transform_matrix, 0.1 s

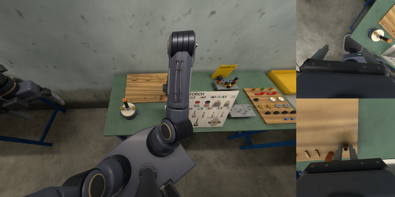R 346 -433 40, 0 0 -100, -50 -87 0, 22. L 384 225 409, 0 0 -100, 0 -100 0, 110. Base. Head -32 59. Camera 30 -36 765, 44 -27 -86, -52 -85 0
right matrix: 0.869 -0.495 -0.001 0.346 -0.495 -0.869 0.001 -0.433 -0.001 -0.001 -1.000 0.040; gripper: 0.022
left matrix: 1.000 0.000 -0.002 0.384 0.000 -1.000 0.000 0.225 -0.002 0.000 -1.000 0.409; gripper: 0.110
base: 0.000 0.000 0.000
head: -0.552 1.028

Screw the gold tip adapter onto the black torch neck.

right matrix: 0.869 -0.495 -0.001 0.346 -0.495 -0.869 0.001 -0.433 -0.001 -0.001 -1.000 0.039; gripper: 0.000
left matrix: 1.000 0.000 -0.001 0.384 0.000 -1.000 0.000 0.225 -0.001 0.000 -1.000 0.409
head: -0.550 1.028
